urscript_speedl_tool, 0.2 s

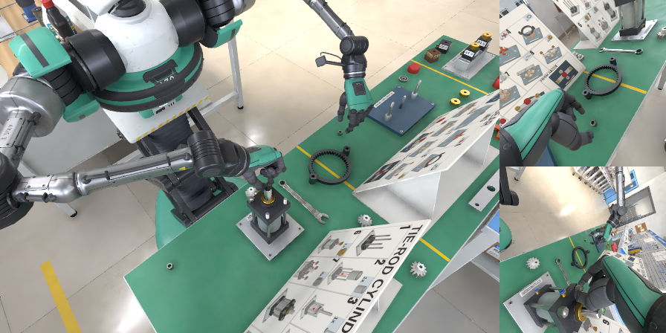R -3 582 387, 31 93 -19, 51 0 86, 2, tips 15 34 124, 16 58 125, 6 43 74, -10 40 65, -21 39 59. L 236 688 663, -13 99 -3, -24 0 97, 21, tips 15 -21 124, 15 -72 125, 6 -43 73, -10 -40 66, -21 -39 59. Base. Camera 733, -6 80 60, 100 8 0

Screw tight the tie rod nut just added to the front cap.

speedl(in_tool([-0.001, 0.000, 0.003, 0.33, 0.01, 0.78]), a=5) # right
rq_move(255) # right
set_thumb([-0.003, 0.022, -0.007]) # right
set_index([0.002, -0.018, -0.006]) # right
set_middle([0.000, 0.000, -0.005]) # right
set_ring([0.000, 0.000, -0.005]) # right
set_little([0.002, 0.000, -0.005]) # right
speedl(in_tool([0.000, 0.000, 0.000, 0.00, 0.00, 0.00]), a=5) # left
rq_move(199) # left
set_thumb([0.000, 0.000, 0.000]) # left
set_index([0.000, 0.000, 0.000]) # left
set_middle([0.000, 0.000, 0.000]) # left
set_ring([0.000, 0.000, 0.000]) # left
set_little([0.000, 0.000, 0.000]) # left
set_base([0.000, 0.000, 0.00])
